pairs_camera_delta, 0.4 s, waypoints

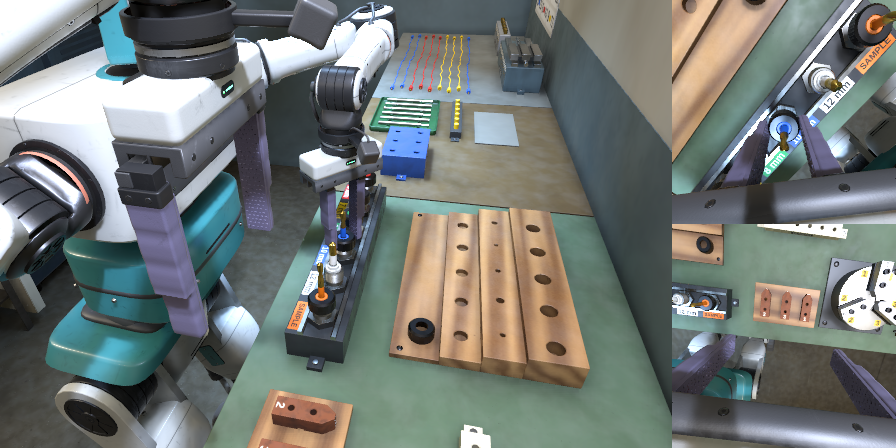R -92 32 403, 2 82 57, -25 56 -79, 128. L 13 20 817, 2 82 57, -82 34 -45, 40. Base. Camera 581, -2 -82 -57

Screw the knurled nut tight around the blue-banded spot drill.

R: position x=+0 y=-1 z=+0 | L: position x=+1 y=-1 z=+0 rotation rx=+0.4 ry=+18.5 rz=+12.6 grip=+10 | base forward=+0 left=+0 turn_left=+0.0
